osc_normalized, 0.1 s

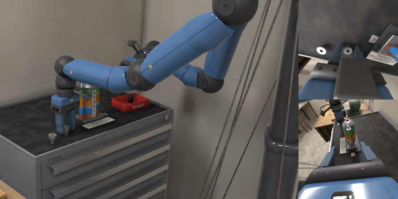R 510 -270 139, 47 78 -42, 86 -51 0, 72. L 620 -6 29, 0 0 -100, -38 -92 0, 41. Base. Camera 46 1407 705, 18 -92 -35, -97 -22 6

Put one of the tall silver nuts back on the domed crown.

[0.000, 0.000, 0.000, 0.000, 0.000, 0.000, -0.54, 0.002, -0.001, -0.001, 0.000, 0.000, 0.000, 0.66, 0.000, 0.000, 0.000]
